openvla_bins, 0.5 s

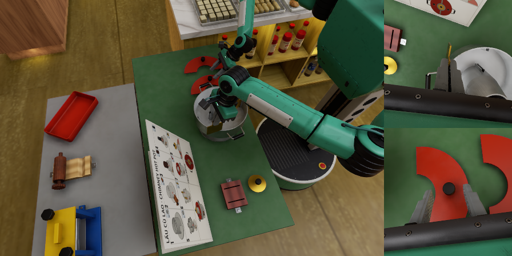R 117 -293 1204, -63 52 58, -26 -84 48, 50. L 87 -24 836, -17 55 82, -36 -81 47, 1. Base. Camera 970, -2 -49 -87

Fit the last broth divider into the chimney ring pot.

128 128 128 128 128 128 115 101 66 157 127 121 117 0 128 128 128
